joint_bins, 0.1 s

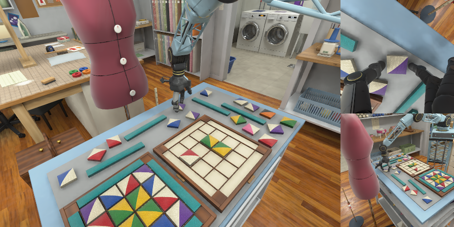R joints 31 72 -22 66 29 47 37, 670 -566 34, 0 0 -100, -12 -99 0, 61, tips 0 -44 176, 30 125 156, 0 40 178, -30 125 157. Torso joints 663. Base. Camera 499 240 563, 22 -78 -58, -97 -24 -5

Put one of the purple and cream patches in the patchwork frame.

128 128 128 128 128 128 128 62 128 131 128 128 128 128 128 125 128 128 128 128 128 128 128 128
